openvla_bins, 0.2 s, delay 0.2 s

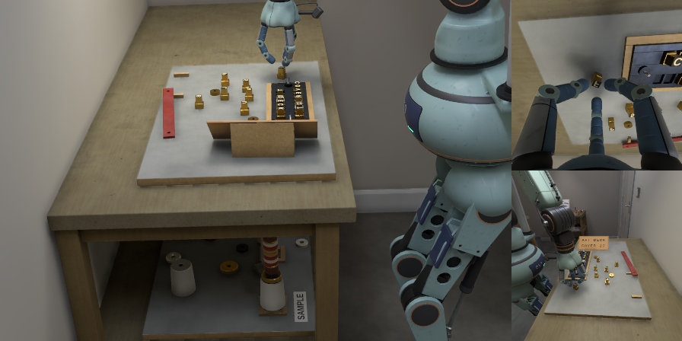R 63 -280 1828, 3 87 49, -56 42 -71, 28, tips 0 -22 147, 19 11 146, -19 11 147. Base. Camera 722, -4 -87 -49

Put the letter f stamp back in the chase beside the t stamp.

129 134 132 128 124 125 50 128 128 128 128 128 128 128 128 128 128 128 128
